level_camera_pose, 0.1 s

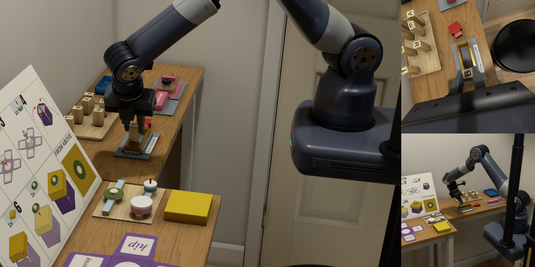R -124 690 1429, 7 89 45, 99 0 -15, 23. Base. Camera 763, 2 44 90, 100 -5 0
R469673607507589545599500485023 B500500500

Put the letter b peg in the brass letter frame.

R469674607507589545599500485000
